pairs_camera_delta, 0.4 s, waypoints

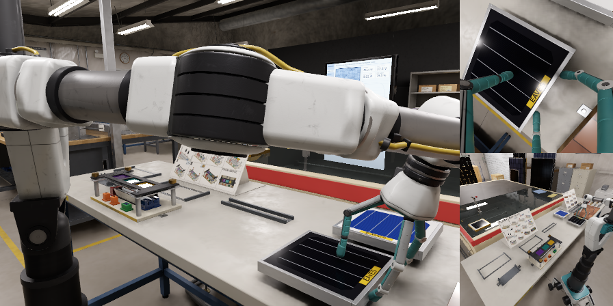R 257 219 580, -23 89 41, 68 44 -58, 100, tips 0 -56 200, 49 29 199, -49 29 199. Base. Camera 374, -2 -98 -18

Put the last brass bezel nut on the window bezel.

position x=-5 y=-1 z=+4 rotation rx=+0.1 ry=+0.0 rz=+0.0 grip=-1 thumb thumb_x=+0 thumb_y=+0 thumb_z=+0 index index_x=-1 index_y=-1 index_z=+0 middle middle_x=+0 middle_y=-1 middle_z=+0 | base forward=+0 left=+0 turn_left=+0.0
